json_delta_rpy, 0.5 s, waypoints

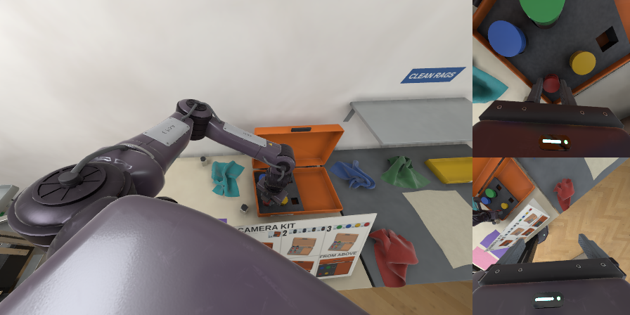R 380 -345 537, 0 0 -100, 0 -100 0, 110. L 403 53 60, 0 0 -100, -17 -99 0, 33. Base. Head 32 54. Camera 117 36 733, 49 31 -81, 52 -85 0

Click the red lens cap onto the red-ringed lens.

{"right": {"position": {"x": -0.8, "y": -0.1, "z": 0.1}, "rotation": {"roll": -0.1, "pitch": -0.1, "yaw": 0.0}}, "left": {"position": {"x": -0.2, "y": -0.5, "z": -6.3}, "rotation": {"roll": 0.1, "pitch": -0.1, "yaw": 0.0}, "grip": 0.18}, "base": {"forward": 0.2, "left": 0.1, "turn_left": 0.0}, "head": {"pan": -0.1, "tilt": 0.0}}
